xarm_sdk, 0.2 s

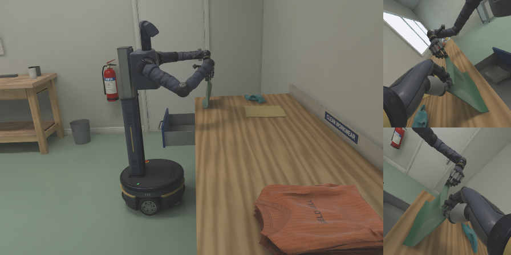R 479 12 1026, -2 40 -92, -2 91 40, 0, tips 16 43 123, 22 57 126, 4 56 126, -12 50 122, -28 52 109. L 471 240 1023, 1 -40 -91, -3 91 -40, 0, tips 16 -47 121, 21 -56 124, 4 -55 125, -12 -52 122, -27 -55 110. Base. Camera 479 -2319 1490, -5 94 -34, 100 4 -4
right.set_servo_cartesian([479.2, 11.5, 1025.8, 156.2, -0.3, -178.4])
right.set_gripper_position(0)
right.move_thumb(15.9, 43.2, 122.7)
right.move_index(21.8, 57.4, 125.7)
right.move_middle(3.5, 55.6, 125.5)
right.move_ring(-12.4, 50.5, 121.7)
right.move_little(-27.9, 52.4, 109.3)
left.set_servo_cartesian([471.5, 239.6, 1023.0, -156.1, -0.2, -178.5])
left.set_gripper_position(0)
left.move_thumb(15.7, -46.9, 120.8)
left.move_index(21.1, -55.6, 124.2)
left.move_middle(4.3, -55.0, 124.7)
left.move_ring(-12.4, -52.1, 122.1)
left.move_little(-27.2, -54.8, 109.6)
base.move(0.0, 0.0, 0.0)

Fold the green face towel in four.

right.set_servo_cartesian([495.9, 11.2, 1012.6, 156.9, -0.2, -178.4])
right.move_thumb(16.7, 55.1, 117.7)
right.move_index(20.8, 47.6, 122.4)
right.move_middle(3.9, 50.8, 123.4)
right.move_ring(-12.4, 51.1, 121.7)
right.move_little(-27.8, 52.3, 109.3)
left.set_servo_cartesian([488.1, 239.6, 1009.8, -157.0, -0.4, -178.5])
left.move_thumb(16.7, -53.5, 117.9)
left.move_index(20.2, -50.4, 122.0)
left.move_middle(4.5, -52.3, 123.4)
left.move_ring(-12.5, -52.0, 122.1)
left.move_little(-27.3, -55.1, 109.6)
